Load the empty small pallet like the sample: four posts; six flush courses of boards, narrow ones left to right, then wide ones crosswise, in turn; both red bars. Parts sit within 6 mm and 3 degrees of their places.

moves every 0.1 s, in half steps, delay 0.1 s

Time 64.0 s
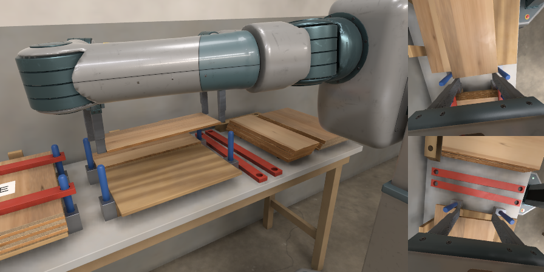C523 R508582495504600503554501416096e583515529 L419581437498600498554499416097e448514358

hold
hold
hold
hold
hold
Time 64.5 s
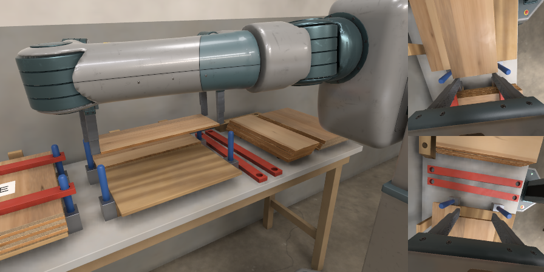C523 R508582493503600502553500415096e583515528 L418581437497600497553499415097e448514358

hold
R484510484 L525510517506502494500
R486528485 L523530516
R488560486 L523562516
R489584487 L521586515
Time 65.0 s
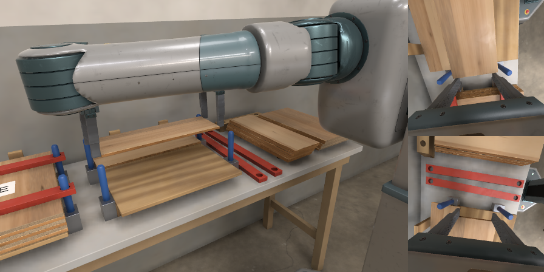C523 R508587493503600502553500415096e583518528 L418586437497600498553499415097e448515358

R492600486 L520604514e497524517
R494602487 L518604513e497522517
R494584487 L516586512
R493562489 L516562512
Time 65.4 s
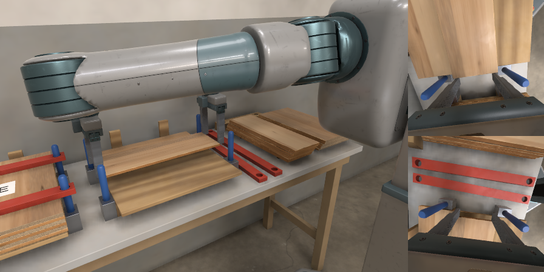C523 R508605492503600501552500415096e584529527 L418605437498600498552499415097e448519360

R491536495 L513536517
R487518499 L512520519
R487508499 L509510520
R489504496 L511506516
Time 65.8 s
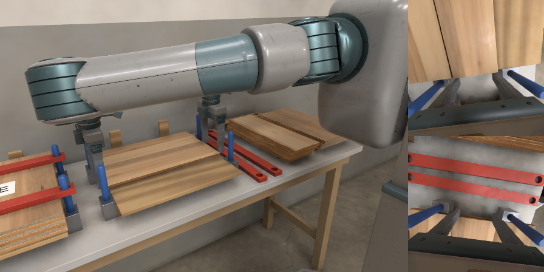C523 R508610493502600501552500415096e584532526 L417610438498600498552499415097e448521361

hold
hold
hold
R504494498 L504494505
R512488503 L494490499
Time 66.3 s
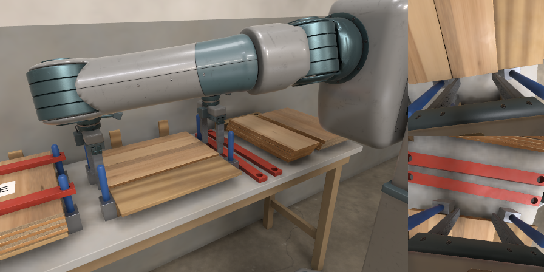C523 R508611494502600501552500415096e584533527 L417611438499600498552499415097e448521362

R516464505 L490464497
R512436507 L492436493
R508402502 L499402497
R505382503 L503380499
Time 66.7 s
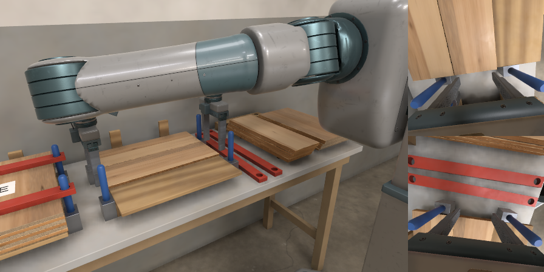C523 R509604494500600500552500415096e587528530 L416604438500600500552500415096e448519360

R508374510 L507372509
R513382524 L517380522
R528418559500498500500 L535418551500498500500
R543458593500496500500 L552458577500496500500e485494564
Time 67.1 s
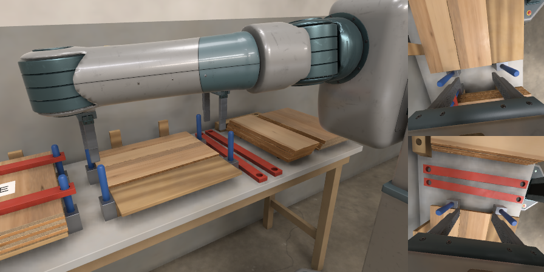C523 R510583497500600500552500415096e589516533 L417584440500600500552500415096e448515361

R556488617501492498500 L569486592498492499500e486502575
R558498625500490500500 L578496593498490499500e487502576
R559500624500488500500 L586498582500486500500
R557498623500484500500 L593500571500484500500
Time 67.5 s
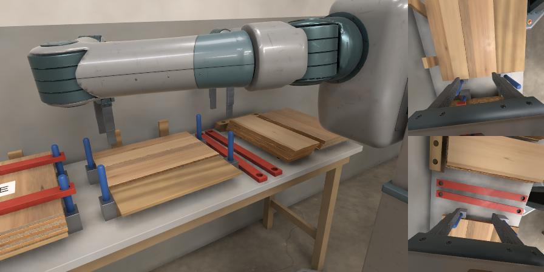C523 R519581517500600500556500417096e603515542 L428581456500600500556500417096e445515373

R556498622501480498500 L601498560500480500500
R555498623501476498500 L610498554500478500500
R553500622500474500500 L621498544500474500500
R551500618500470500500 L629500537501470498500e499504553
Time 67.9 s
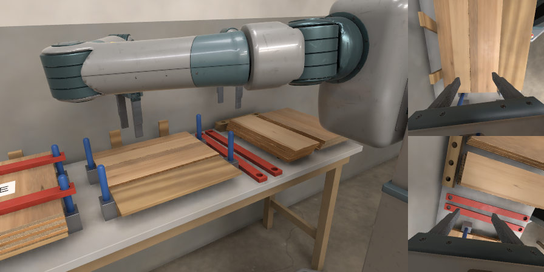C523 R528581539500600500566500425096e615514548 L446581466500600499566500425096e445516383

R546500611502468501500 L634500526501468498500
R541498603502466501500 L636498518501466498500
R535498593502466501500 L638498510501466498500
R530498583500466500500 L639498506500466500500
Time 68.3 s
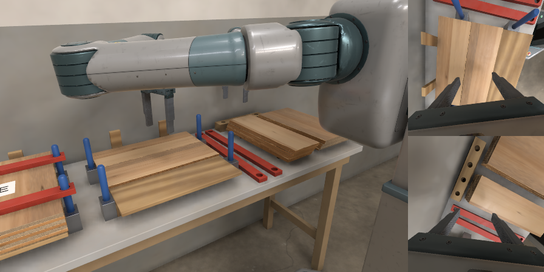C523 R536581558500600500579500439096e622514550 L469581471500600500579500439096e445517391

R524500573500466500500 L638500503500466500500
R519500565502466501500 L639500501500464500500
R517500557503464499500 L638500498499464497500e514508585
R514498550503464499500 L639498497499464497500e516504591
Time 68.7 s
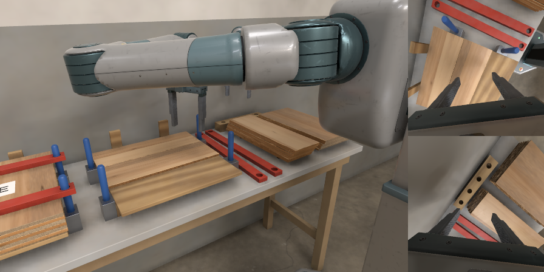C523 R540581571500600499590500457096e623514551 L493581472499600500590501457096e446519404

R509498543502464501500 L639498497499464497500
R506500536502464501500 L639498497501464498500
R505498531500464500500 L638498498500464500500
R503498523500464500500 L637498500500464500500
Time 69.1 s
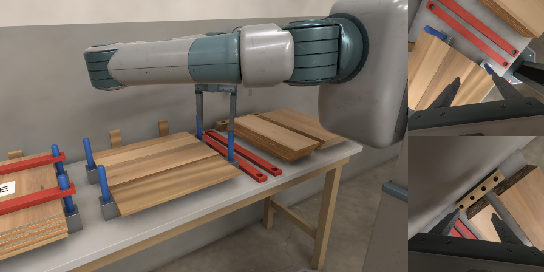C523 R541581579500600500598500478096e622514550 L517581472500600500597500478096e451520423

R502498515500466500500 L637500500498464499500
R501498510502466501500 L639500501499464497500
R500498504502464501500 L638498503501462498500e585510632
R498498499502464501500 L640498504501462498500e597506630
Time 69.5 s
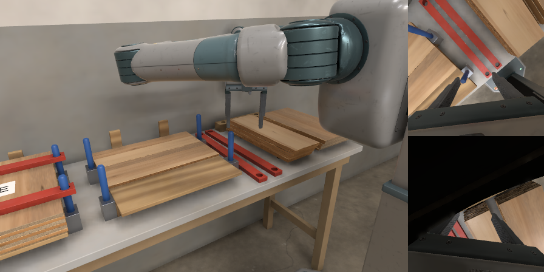C523 R541581582500600500600500499096e620514550 L541582472500600500600500499096e464522447

R497498493500464500500 L638498507500462500500
R497500486500464500500 L638500507498462499500
R497502482500462500500 L636502511501462498500
R496504475500462500500 L635504515501462498500
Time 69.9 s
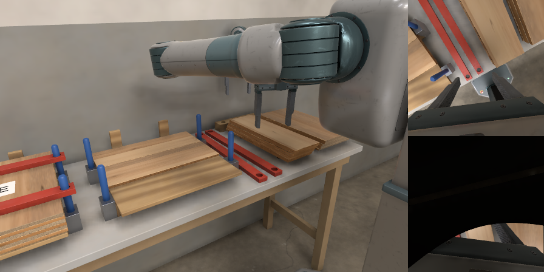C523 R540582581500600500598500522096e620513550 L565582474499600499597501522096e485523469

R499512471500462500500 L633512519501464498500
R499524467500464500500 L628526520501464498500
R501546470500468500500 L612548520501468498500
R499564474500474500500 L590564516501474498500
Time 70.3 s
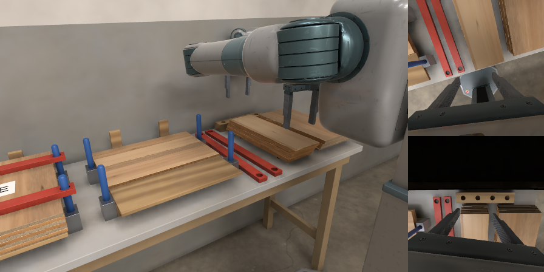C523 R540585576500600500590500544096e621516550 L588585477500600500590501543096e507528482

R500564481500484500500 L557566510501484498500
R498554487500492500500 L527554505501492498500
R500530493 L507532500
hold
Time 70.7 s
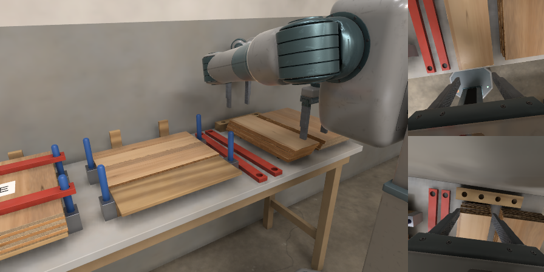C523 R540595574500600500585500552096e622521550 L598596479500600499585500552096e514536484

hold
hold
hold
hold
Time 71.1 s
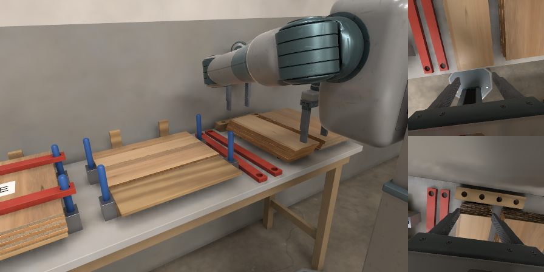C523 R540597574500600500585500552096e622522550 L598597479500600500585500552096e514536484

hold
R499512497 L500514500
R499530497 L500530500
R501552498 L502552501
R501560498 L502560501e497532489
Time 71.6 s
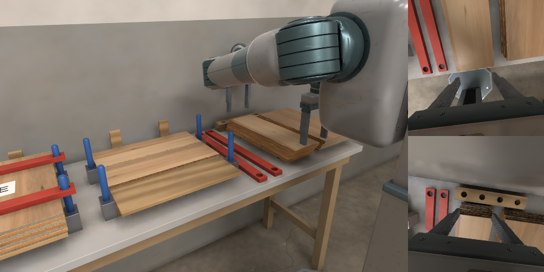C523 R540601574500600500585500552096e621524549 L598601480500600500585500552096e514539483

R503552495 L501552503500498500500
R503532490 L497532505
R505512487 L493514508
R509502485 L492504509502500501500
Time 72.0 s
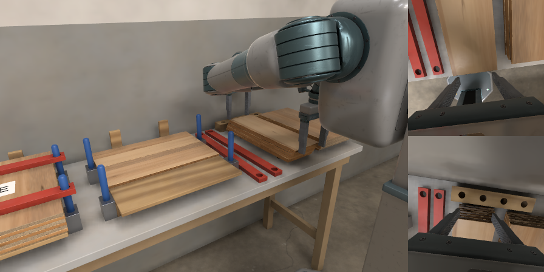C523 R541609573500600500585500552096e622528549 L597608481500600499585500553096e513542481

R512498479 L488500516
R515498474 L485498521
R513498475 L486496520
hold
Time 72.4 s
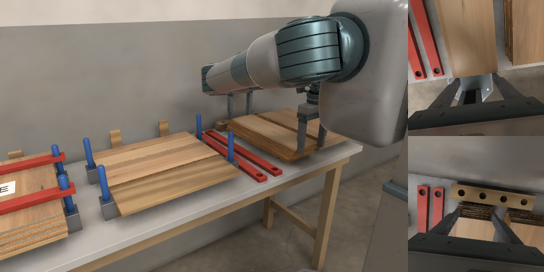C523 R542608572498600503586500552096e625528550 L597609481501600497585500552096e512542481

L485498521
hold
hold
R508488475 L485482521
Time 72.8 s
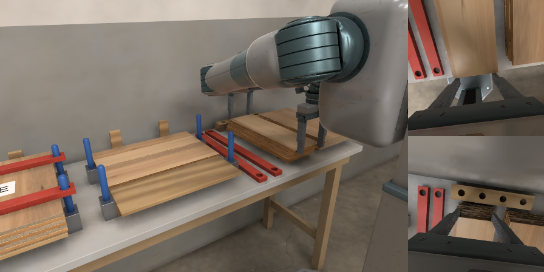C523 R542608572498600504586500552096e626528550 L597609481502600496585500552096e512543481

R508470475 L485464521
R508436475491498495500 L485430521
R509410473 L483404520
R509390477491502495500 L470384515509502505500
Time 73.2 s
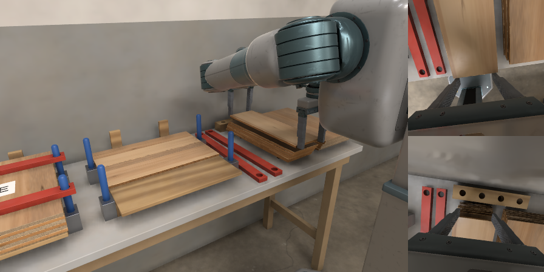C523 R542598572498600504585500552096e626523551 L597599482502600496585500552096e512537483

R510388480491506495500 L449382507509506505500
R511408486491516495500 L416402497510516503500
R512434488491524495500 L388428489510524503500
R512466488490530497500 L367458486510530503500
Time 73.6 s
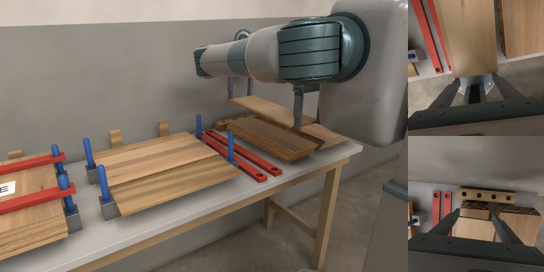C523 R542581574498600504591500542096e626513552 L587583478502600496591500542097e502526480

R509486485490534497500 L359478486510532503500
R512498477490534497500 L356490489510534503500
R510500471490534497500 L357494490510534503500
R510502464490534497500 L358494492510534503500e373482380
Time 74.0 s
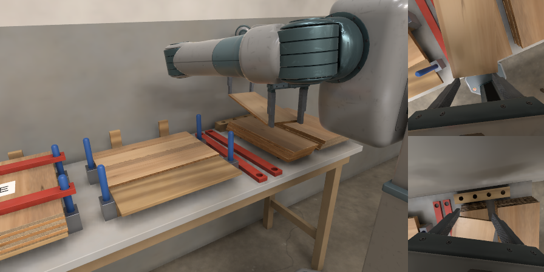C523 R544580576499600505598500519096e627512552 L564581472501600495598499519097e480524465

R508502456489534498500 L361494494511532502500e382484369
R507500449489534498500 L362492497511532502500e391480363
R504500442488532500500 L364492498511532502500
R499500434490532501500 L364494498511532502500
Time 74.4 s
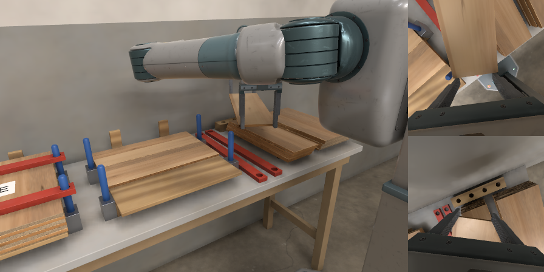C523 R545580573500600505600500495096e629513552 L540581467501600495600499495097e461521442

R496500428490532501500 L366494499512532500500
R494500420490532501500 L367494500512532500500
R492500412490532501500 L368494498512532500500
R488498402490534501500 L371492498512532500500e465488360
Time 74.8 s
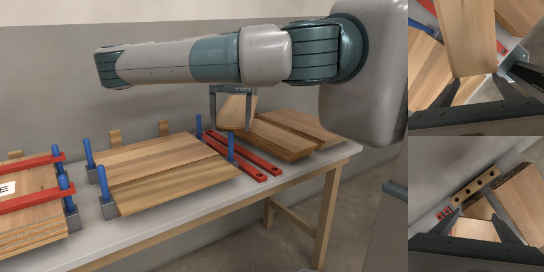C523 R546580565501600504596500472096e630513553 L516581463500600496596499472097e449520416

R485498396491534504500 L372492496510532499500e471484362
R480498386491534504500 L373492494510532499500e480484369
R476498376491534504500 L375494491510534499500
R471498364491532504500 L379494484510534499500
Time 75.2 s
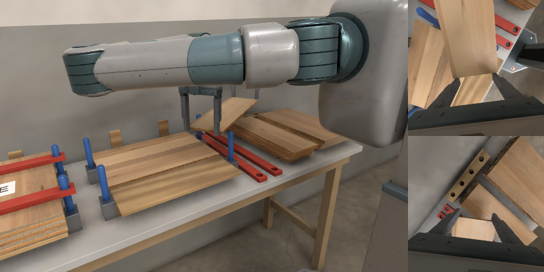C523 R545580551502600504587500451096e629513552 L493581459500600496587498451097e445518392

R467498357491532504500 L382494479510532499500
R463498348491532507500 L389494471508532498500
R459496343491530507500 L397494466508530498500
R457496342491528507500 L410496460508528498500
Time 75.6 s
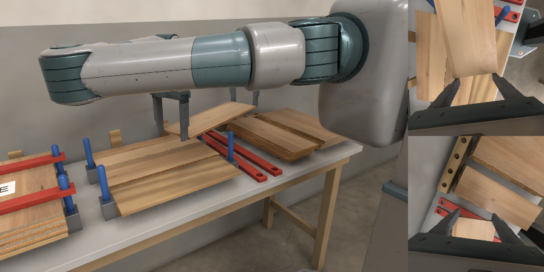C523 R541581530503600504574501433096e621514550 L470581451499600497574499433097e446516373

R454496342491524507500 L420496455508524498500
R451496343490522508500 L430494449507522497500
R450496345490520508500 L437494442507520497500
R449494347490518508500 L446494435506518494500
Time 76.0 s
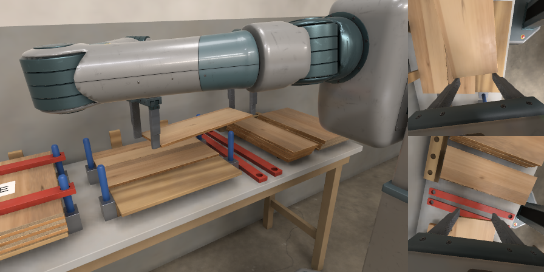C523 R536581507504600504563500422096e608515545 L453581440498600497563499422097e449515357

R449494347492516509500 L453496430506516494500
R448494348493514508500 L459496424506514494500
R450494349495512509500 L466498420505512496500
R450494356495510509500 L474498419506510494500
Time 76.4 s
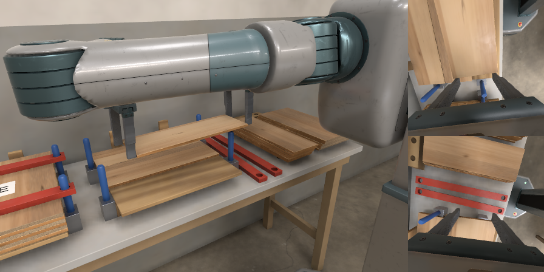C523 R530581484504600503556500417096e592516536 L442581425497600498556500417097e454512341

R453494367494508510500 L482498422504508493500
R459494392 L493496438
R466494417492504509500 L503496460504504493500
R473494447 L514496485
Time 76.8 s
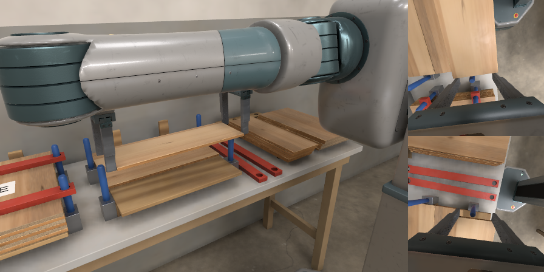C523 R526582467504600503553500415096e581517526 L435581411497600498553500415097e461509330

L520496502
hold
hold
hold
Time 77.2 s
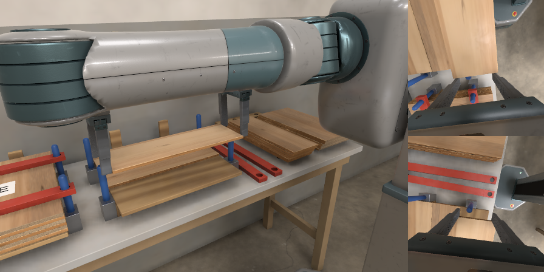C523 R525582465504600503552500415096e580517525 L435581409497600498553500415097e461508329

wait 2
R484508484 L526514515
R484528484 L524534514
R486560485 L524564514
R487584487 L520588514
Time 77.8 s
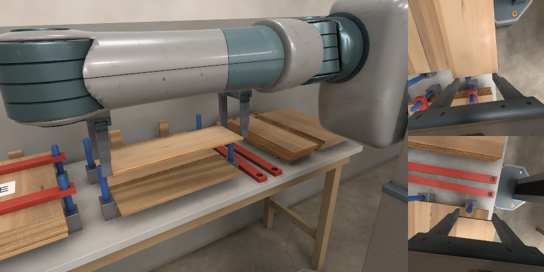C523 R525585464504600502552500415096e580520525 L435585409497600498553500415097e461509329

R491602488 L520604514
R493602489 L518606513
R493586489 L519588511
R492562490 L517564510
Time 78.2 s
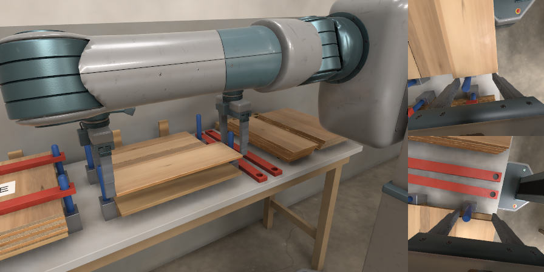C523 R525603464503600501552499415096e582531525 L435603409498600499552500415097e459511332

R490536494 L515538514
R487518499 L511522516
R487508499 L510512518
R488504497 L512508514
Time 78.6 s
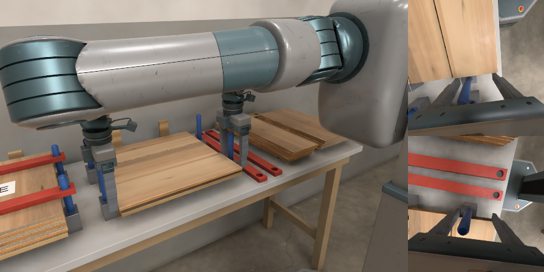C523 R525610465503600501552500415096e583534525 L434610410498600499552500415097e458512334

hold
hold
hold
R502494497 L505496503
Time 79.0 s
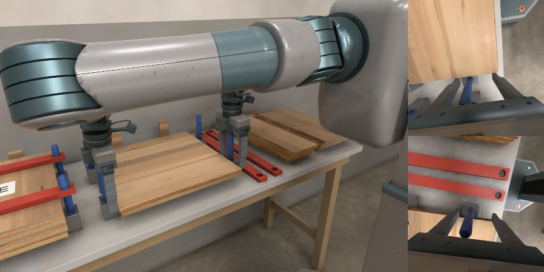C523 R525611466502600501552500415096e583535525 L434611410498600499552500415097e458512335

R511490502 L495492497
R514466504 L491468495
R513438505 L492438493
R508404502 L499404497e510490483
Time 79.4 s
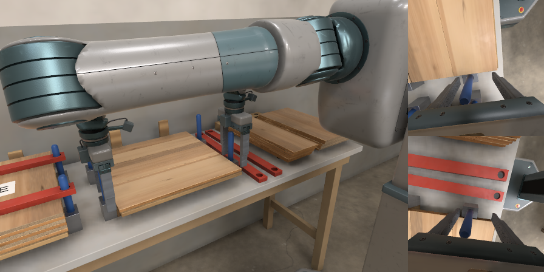C523 R526606466501600500552500415096e585532527 L433607410500600500552500415096e459511333

R503384502e497460505 L503382499e511494481
R508374507e497426510 L506372506
R513382522e509416520 L512376519
R527416556500498500500e536430538 L531410549
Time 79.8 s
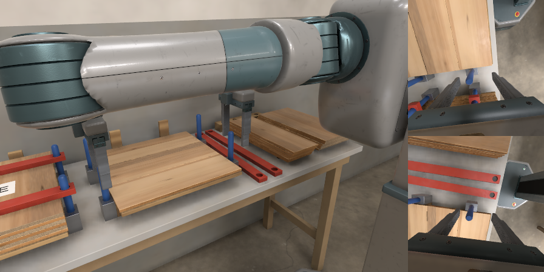C523 R527586468500600500552500415096e585520530 L433586411500600501552501415096e460510330

R542456590500496500500e566468553 L551454579498496499500
R550484616500496500500e591490566 L565484599498494499500
R554496625500494500500e598498563 L569494604500492500500
R554500625500490500500 L574498595500492500500
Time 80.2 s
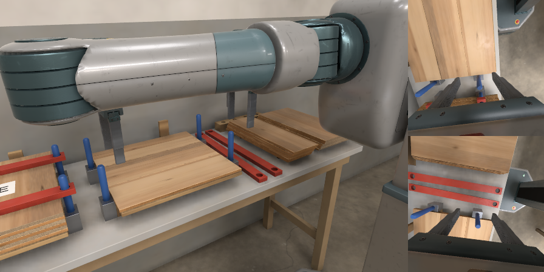C523 R534581486500600500554500416096e599516540 L443581426500600500555500416096e454512342

R553498622501488498500 L577500585500490500500
R551500621501486498500 L583500580500486500500
R550500623501484498500 L587500577500484500500
R548500626500482500500 L592498573500482500500
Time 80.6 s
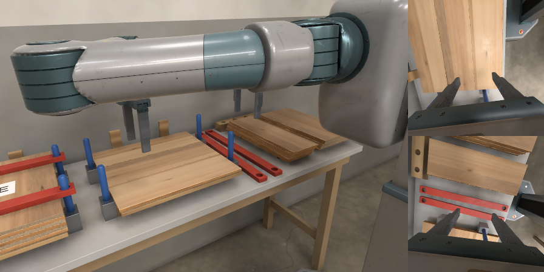C523 R543581507500600500561499421096e617516549 L456581441500600500561500421096e449514356

R547500628500480500500 L599498568500480500500
R545498627502478501500 L605498562501478498500
R544498626502476501500 L611500557501474498500
R540498624502472501500 L618500552501472498500
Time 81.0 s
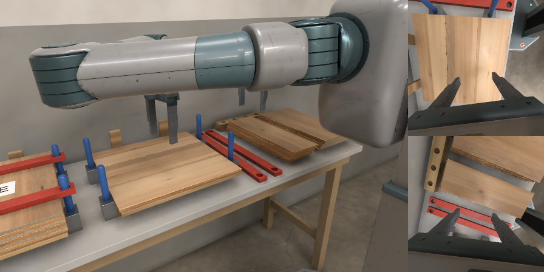C523 R551581530500600500571500430096e632516553 L474581453500600500571500430096e445516373

R537500622500470500500 L625500549500470500500e492512612
R532500619503468499500 L628498543500468500500e498508620
R529500612503468499500 L630498540500466500500e504510626
R524498605502466501500 L632498537501466498500e513512631
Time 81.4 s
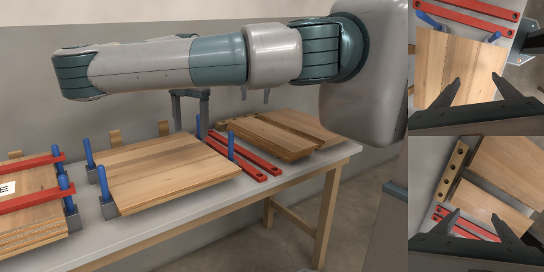C523 R556581551500600500583499444096e641515555 L495581461499600500583500444096e445518393

R522498597502466501500 L632498532501466498500e521514636
R515498588502464501500 L633498530501466498500e532514642
R512498582502464501500 L634498529500464500500e539516646
R507498574502464501500 L632500528500464500500e551514649
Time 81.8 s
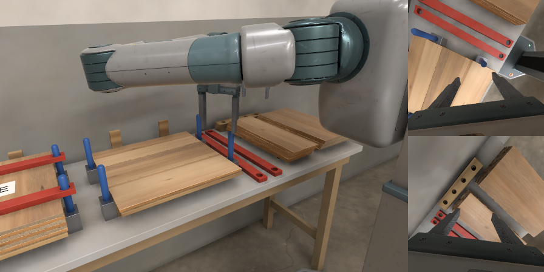C523 R559581567500600500593500463096e643515555 L518581467500600500593500463096e450520418

R504498568502464501500 L632500528500464500500e561514648
R502498559503464499500 L632500528501464498500e575510644
R499498553503464499500 L634498526501464498500
R497498545501464498500 L632498528501464498500
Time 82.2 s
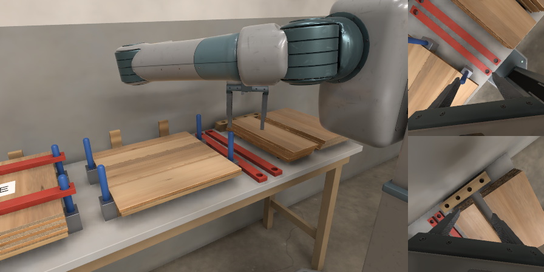C523 R559581579500600500599500484096e641514555 L541581472499600500599501484096e462522445

R497498540500466500500 L632498528501464498500
R496500535500464500500 L633500530501464498500
R493500528502464501500 L632500532500462500500
R492498521502464501500 L631500534500462500500
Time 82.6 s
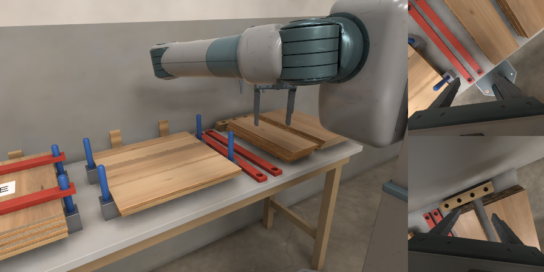C523 R558581586500600499600500506096e637514554 L565582477499600500600501506096e482524467

R493498516502464501500 L628498535501462498500
R492498509502464501500 L627498536501464498500
R491498504502462501500 L627498541501464498500
R489498498500462500500 L625498544501464498500
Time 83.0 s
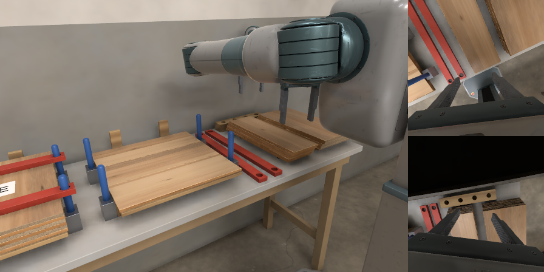C523 R557582588500600500596500528096e635514554 L587582484499600499596501528096e504525482

R491498495500462500500 L624498546501462498500
R493498491501464498500 L617498546501464498500
R495498488503468499500 L608500546503466499500
R498498487500474500500 L584500538503474499500
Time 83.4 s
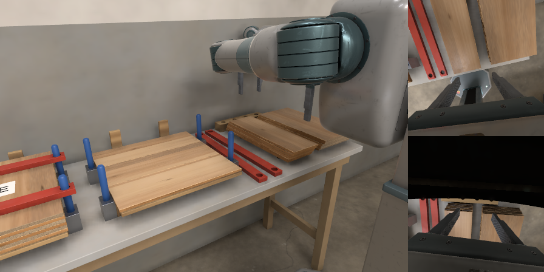C523 R555582588500600500587500549096e634514553 L608582493499600499587501549096e525525490

R499498490500482500500 L558498528503482499500
L529498515501490498500
hold
hold
